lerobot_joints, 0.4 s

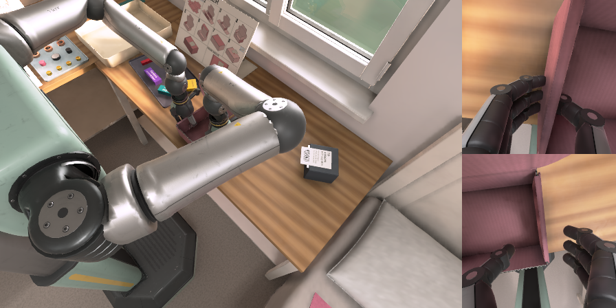R joints 96 20 -115 103 -72 -3 -94, 486 -103 894, 3 -11 -99, -7 -99 10, 71, tips 0 -45 145, 23 43 147, 0 44 147, -23 43 147. L joints 84 25 -114 99 -65 -13 -105, 489 124 817, 6 1 -100, 5 -100 -1, 3, tips 0 21 144, 23 1 142, 0 0 143, -23 -2 143. Torso joints 784. Base. Camera 159 -448 1696, 36 33 -87, 72 -69 3
{"right_j1.pos": 95.6, "right_j2.pos": 19.6, "right_j3.pos": -115.1, "right_j4.pos": 102.8, "right_j5.pos": -71.7, "right_j6.pos": -2.6, "right_j7.pos": -93.9, "right_grip.pos": 56, "right_thumb_x.pos": 0.0, "right_thumb_y.pos": -44.9, "right_thumb_z.pos": 145.1, "right_index_x.pos": 23.0, "right_index_y.pos": 43.1, "right_index_z.pos": 146.9, "right_middle_x.pos": 0.0, "right_middle_y.pos": 43.5, "right_middle_z.pos": 146.6, "right_ring_x.pos": -23.0, "right_ring_y.pos": 43.4, "right_ring_z.pos": 146.6, "left_j1.pos": 84.2, "left_j2.pos": 25.4, "left_j3.pos": -113.7, "left_j4.pos": 98.7, "left_j5.pos": -64.7, "left_j6.pos": -12.8, "left_j7.pos": -105.0, "left_grip.pos": 3, "left_thumb_x.pos": 0.0, "left_thumb_y.pos": 20.8, "left_thumb_z.pos": 144.2, "left_index_x.pos": 23.0, "left_index_y.pos": 1.3, "left_index_z.pos": 142.4, "left_middle_x.pos": 0.0, "left_middle_y.pos": -0.3, "left_middle_z.pos": 142.9, "left_ring_x.pos": -23.0, "left_ring_y.pos": -1.9, "left_ring_z.pos": 143.3, "t1.pos": 783.6, "forward.pos": 0.0, "left.pos": 0.0, "turn_left.pos": 0.0}

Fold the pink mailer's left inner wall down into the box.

{"right_j1.pos": 95.7, "right_j2.pos": 19.9, "right_j3.pos": -115.0, "right_j4.pos": 103.4, "right_j5.pos": -71.7, "right_j6.pos": -2.8, "right_j7.pos": -93.6, "right_grip.pos": 56, "right_thumb_x.pos": 0.0, "right_thumb_y.pos": -44.9, "right_thumb_z.pos": 145.0, "right_index_x.pos": 23.0, "right_index_y.pos": 42.9, "right_index_z.pos": 147.0, "right_middle_x.pos": 0.0, "right_middle_y.pos": 43.8, "right_middle_z.pos": 146.6, "right_ring_x.pos": -23.0, "right_ring_y.pos": 43.7, "right_ring_z.pos": 146.6, "left_j1.pos": 84.1, "left_j2.pos": 25.1, "left_j3.pos": -113.8, "left_j4.pos": 98.9, "left_j5.pos": -65.0, "left_j6.pos": -13.1, "left_j7.pos": -104.4, "left_grip.pos": 0, "left_thumb_x.pos": 0.0, "left_thumb_y.pos": -0.6, "left_thumb_z.pos": 136.1, "left_index_x.pos": 23.0, "left_index_y.pos": 15.6, "left_index_z.pos": 133.0, "left_middle_x.pos": 0.0, "left_middle_y.pos": 15.2, "left_middle_z.pos": 133.3, "left_ring_x.pos": -23.0, "left_ring_y.pos": 13.2, "left_ring_z.pos": 134.2, "t1.pos": 783.4, "forward.pos": 12.2, "left.pos": 15.2, "turn_left.pos": 0.0}
